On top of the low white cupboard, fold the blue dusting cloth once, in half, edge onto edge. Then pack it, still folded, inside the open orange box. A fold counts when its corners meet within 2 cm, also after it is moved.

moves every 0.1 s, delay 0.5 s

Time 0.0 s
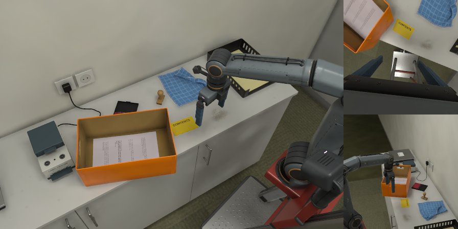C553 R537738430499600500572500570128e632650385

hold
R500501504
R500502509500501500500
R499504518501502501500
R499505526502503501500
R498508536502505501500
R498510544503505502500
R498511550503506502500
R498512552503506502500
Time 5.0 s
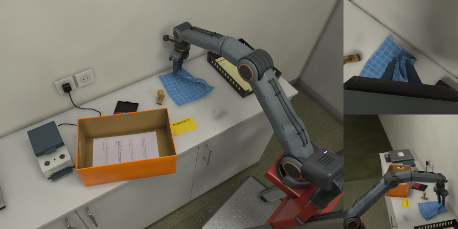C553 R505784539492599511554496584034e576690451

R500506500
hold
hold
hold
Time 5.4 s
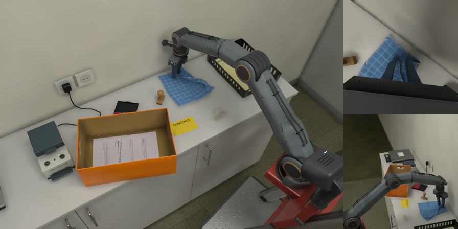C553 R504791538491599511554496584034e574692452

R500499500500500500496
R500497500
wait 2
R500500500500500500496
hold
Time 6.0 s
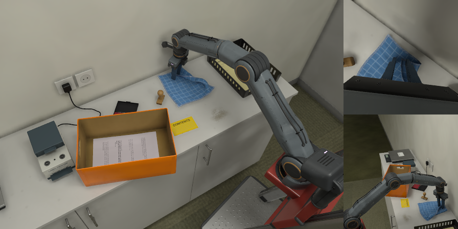C553 R503792538491599510554496584034e574693453

R500499500500500500496
hold
R500500500500500500496
hold
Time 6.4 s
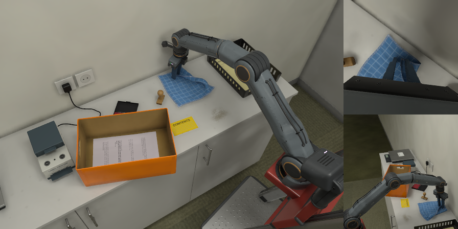C553 R503791538491599511554496584026e574693452

R500500500500500500496
hold
R500500500500500500496
hold
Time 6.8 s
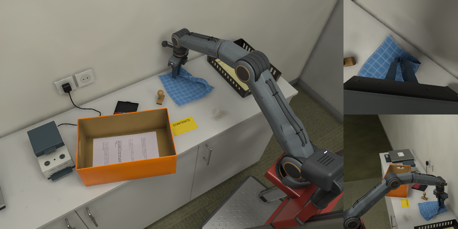C553 R503791538491599511554496584018e574692452

R501500500500500500497
hold
R500499500500500500497
hold
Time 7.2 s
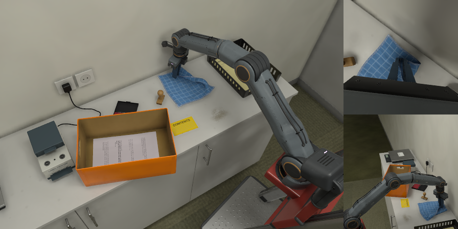C553 R503791539491599511554496584010e574693452

hold
hold
R499495500501502500500
R497489500502504499506
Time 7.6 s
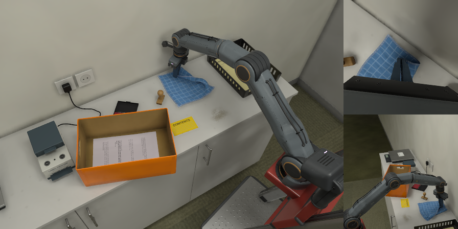C553 R504791539491599511554496584002e575692452

R494482500504507498500
R491478501506510497500
R489475501508513496500
R487478501508515496500
R485483501508515496500
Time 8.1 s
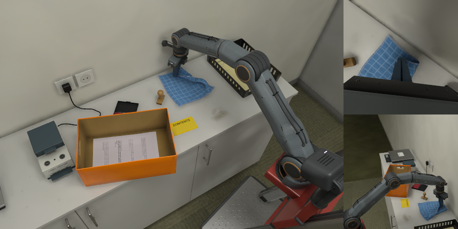C553 R503789539492599512556495583002e574692452

R484490501508515495500
R483497501508515496500
R482503501508514496500
R482511500507511497500
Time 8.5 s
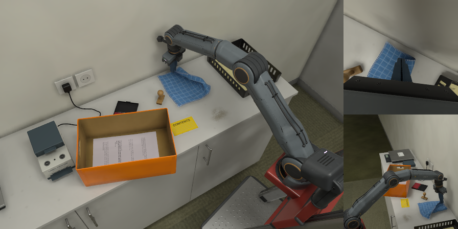C553 R498779539500597523570484569002e570691448

R482518498505508498500
R486515499503505499500
R491511499502503499500
R496505499
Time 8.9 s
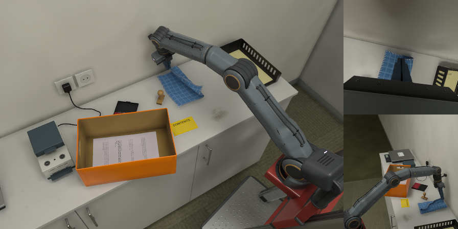C553 R491777539513594533582472549002e561700447

hold
hold
R500500500
hold
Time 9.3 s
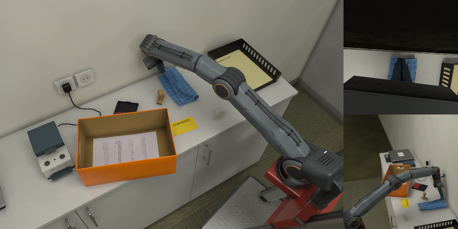C553 R485783538518591536586467540002e554710447

R499501500
R497505499
R494510498
R493512497
R493512497
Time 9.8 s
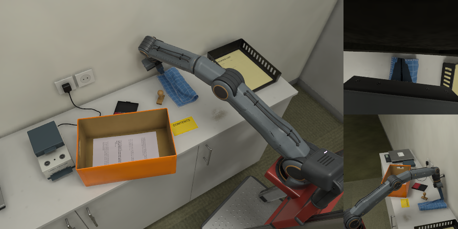C553 R484784538518591536586467540002e554711447

R496506498
hold
hold
hold
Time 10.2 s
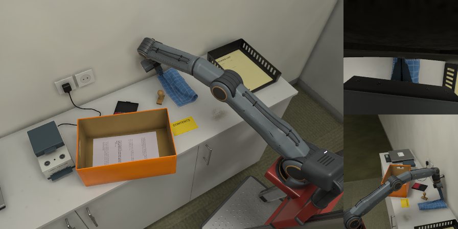C553 R483787538518591536586467540002e553712447

hold
R500500500500501500526
hold
hold
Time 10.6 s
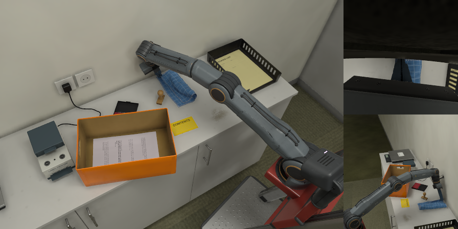C553 R481789537518591536586467540002e551715447

hold
hold
hold
R500499500
R499494498
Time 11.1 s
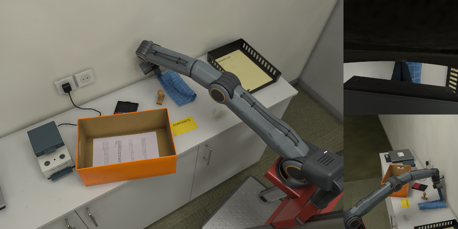C553 R481789537518591536586467539002e551715447

R498489495
R499482491498499502500
R502480488496499504500
R507480485494498508500
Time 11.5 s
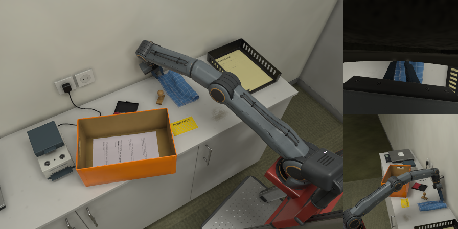C553 R481789537518591536586467539028e551715447

R510486485492498510500
R511488488493499509500
R506494491495499506500
R503496495497499503500
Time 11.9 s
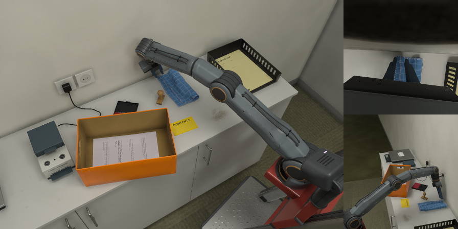C553 R481782533515593534587471541028e553709445

hold
hold
R500499499
R503500495499500500500
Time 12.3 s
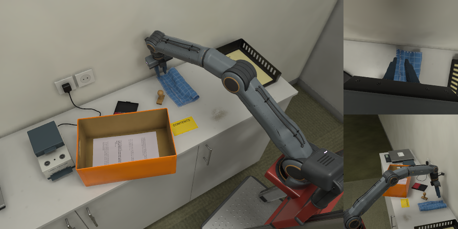C553 R485777528503597525588486545028e563694442

R507500490497500500500
R513499483496500500500
R518500476494499501500
R524500467492499501500
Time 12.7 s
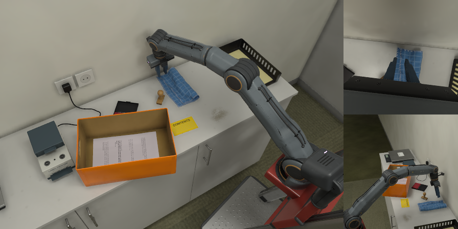C553 R485777528502597524588487546028e563693442

R529502463491499500500
R531504461491499500500
R531506462492499500500
R526507467493500500500
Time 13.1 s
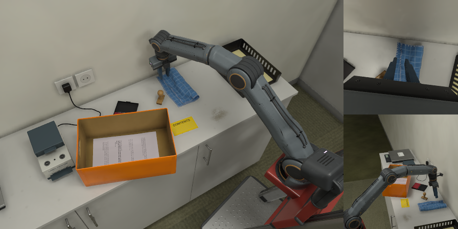C553 R490777520501598518588490547028e568686439

R521507474494500500500
R515506482
R510503488498500500500
R505502493
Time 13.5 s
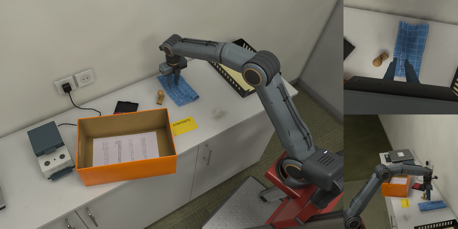C553 R503779504500600507587497549028e578674432

hold
R500500500499500499500
hold
hold
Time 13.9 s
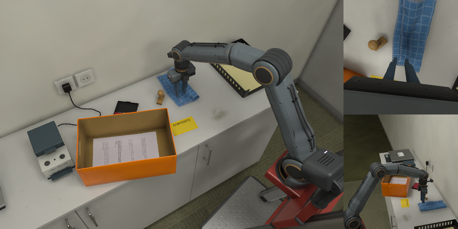C553 R510781495500600501587500549028e583670429

R500503501
R499508502
R498512503
R498515504
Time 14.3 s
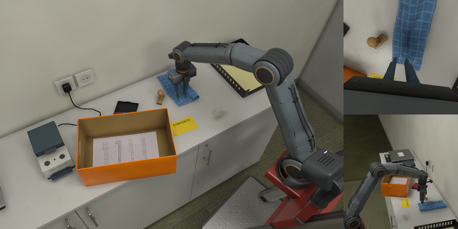C553 R511782495500600500587500549028e583670429

R499516503
R500514502
R500511501
R500509500
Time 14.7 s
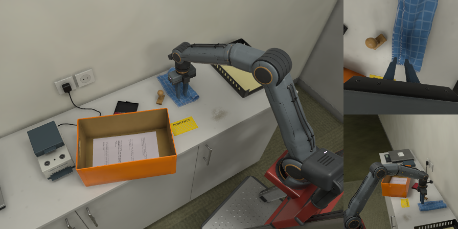C553 R510785495500600500587500549028e581671430

R500505499
hold
hold
hold
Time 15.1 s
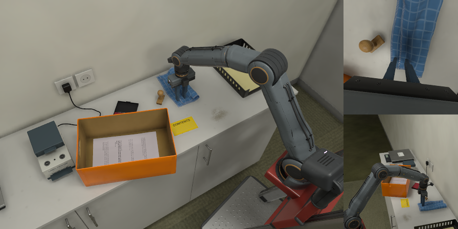C553 R510790496500600500587500549028e580673432

R500500500500499500496
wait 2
R500500500500501500496
hold
R500500500500500500496
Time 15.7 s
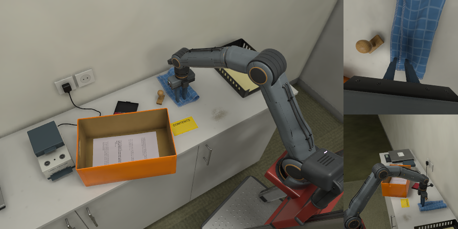C553 R510792496500600500587500549028e579674432

hold
R500500500500500500496
hold
R500500500500500500497
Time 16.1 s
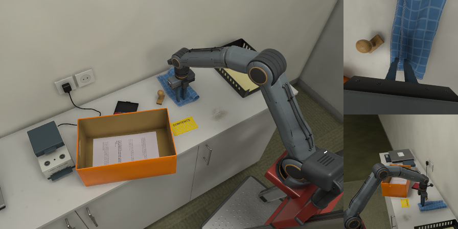C553 R510792496500600500587500549021e579674432

hold
R500499500500500500497
hold
R501501500500500500497
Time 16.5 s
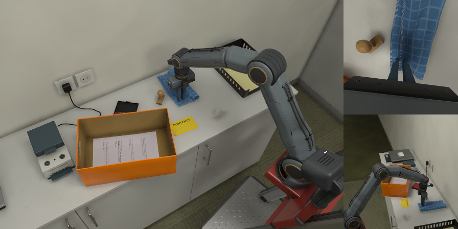C553 R510792496500600500587500549013e579674432

hold
R500503500
hold
hold
